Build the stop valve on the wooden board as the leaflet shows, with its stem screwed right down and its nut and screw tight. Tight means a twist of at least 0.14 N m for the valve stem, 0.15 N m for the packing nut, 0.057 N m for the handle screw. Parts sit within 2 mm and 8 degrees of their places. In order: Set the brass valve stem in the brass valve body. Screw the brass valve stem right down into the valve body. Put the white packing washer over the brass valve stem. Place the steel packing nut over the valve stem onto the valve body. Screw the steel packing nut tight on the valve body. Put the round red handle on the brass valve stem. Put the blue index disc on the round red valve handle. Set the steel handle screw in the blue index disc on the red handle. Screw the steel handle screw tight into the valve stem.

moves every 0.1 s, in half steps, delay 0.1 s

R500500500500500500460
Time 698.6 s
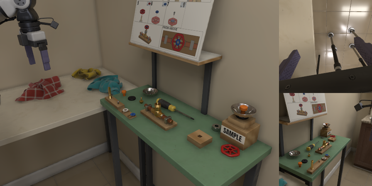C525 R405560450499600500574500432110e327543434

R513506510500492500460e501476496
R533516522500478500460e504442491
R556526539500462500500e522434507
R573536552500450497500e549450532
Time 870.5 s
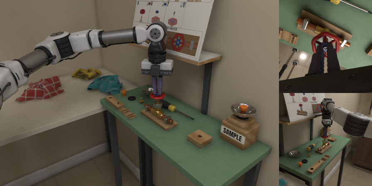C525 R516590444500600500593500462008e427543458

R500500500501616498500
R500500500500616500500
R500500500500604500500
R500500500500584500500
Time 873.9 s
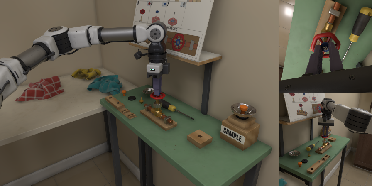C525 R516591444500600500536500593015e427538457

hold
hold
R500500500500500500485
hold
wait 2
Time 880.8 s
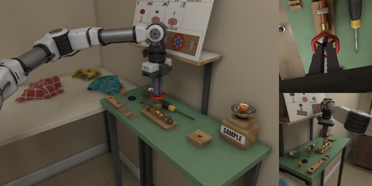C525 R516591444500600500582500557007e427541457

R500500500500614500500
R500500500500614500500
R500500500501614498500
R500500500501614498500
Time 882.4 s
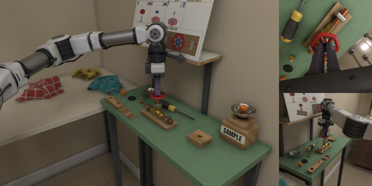C525 R516591444500600500495500400007e427546458

hold
hold
hold
R500500500500496500500
R500500500500476500500
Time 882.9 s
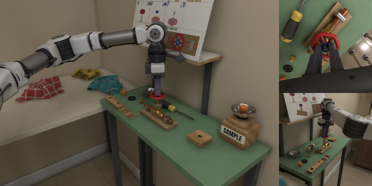C525 R516591444500600500495500400015e427546458

R500500500500450500500
R500500500500420500500e500500500
R500500500500400500500
R500500500499388502500
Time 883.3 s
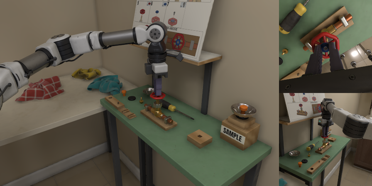C525 R516591444500600500526500404015e427545458

R500500500497386500500
R500500500498386499500
R499500502500386500500
R500500500499384502500
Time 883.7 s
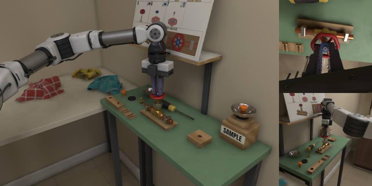C525 R516591444500600500587500450015e427544458

R500500500499384502500
R500500500500386500500
R500500500500386500500e497496500
R498500499500386500500
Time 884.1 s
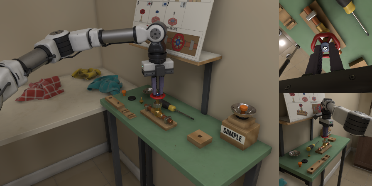C525 R516591444500600500596500528015e427541457

R500500500497390500500
R500500500500406500500
R500500500500428500500
R500500500500460500500
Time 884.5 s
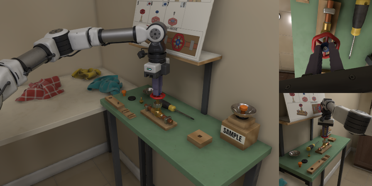C525 R516591444500600500551500586015e427540457

hold
R499500502500498500500
hold
hold
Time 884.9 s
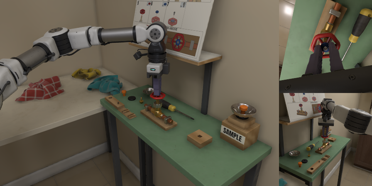C525 R516591444500600500535500594015e426539457

R500500500500500500485
hold
hold
hold
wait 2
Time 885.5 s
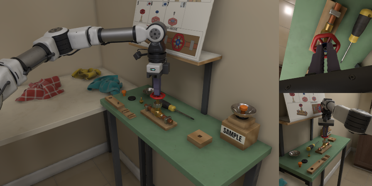C525 R516591444500600500535500594007e426539457

R500500500500512500500
R500500500500532500500
R500500500500560500500
R501500498500588500500
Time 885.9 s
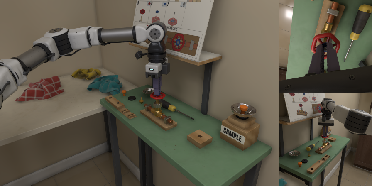C525 R516591444500600500548500588007e426540457

R501500498500606500500
R501500498501614498500
R500500500501614498500
R500500500500614500500
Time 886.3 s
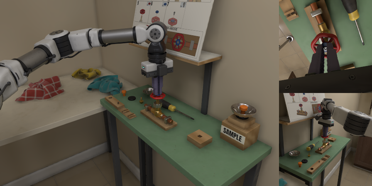C525 R516591444500600500594500533007e427542457

R500500500500614500500
R500500500500616500500
R498500499501616498500
R498500499500614500500
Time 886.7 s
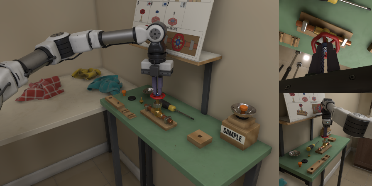C525 R516591444500600500589500455007e427544458

R500500500500602500500
R500500500500580500500
R500500500501558498500
R498500499502542501500
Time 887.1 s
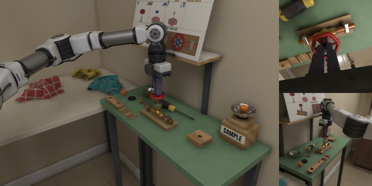C525 R516591444500600499544499410007e427545458

R498500499502530501500
R500500500500520500500
R500500500500512500500
hold
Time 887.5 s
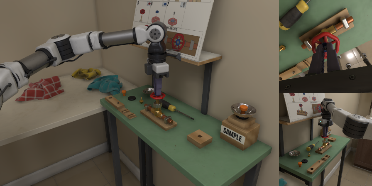C525 R516591444500600500526500404007e427545458

R500500500500502500500
hold
hold
R500500500500504500500
R500500500500508500500
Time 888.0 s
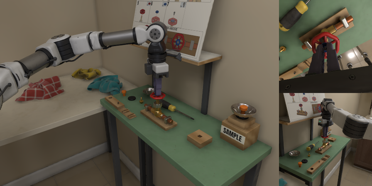C525 R516591444500600500525500403007e427546458

hold
hold
hold
R500500500500512500500
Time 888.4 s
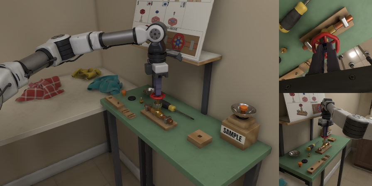C525 R516591444500600500522500402007e427546458

R500500500500522500500
R500500500500528500500
R500500500500528500500
R500500500500520500500
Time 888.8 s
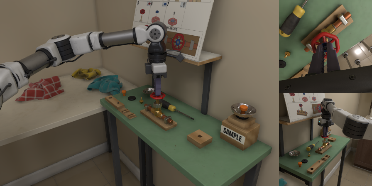C525 R516591444500600500508500400007e427546458

hold
hold
R500500500500500500540
R500500500500500500540
R500500500500500500540
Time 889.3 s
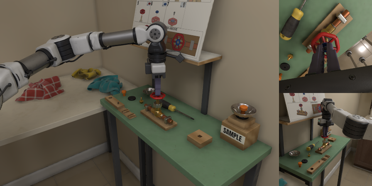C525 R516591444500600500502500400007e427546458

R500500500500500500540
R500500500500500500540
R500500500500500500540
R500500500500500500528
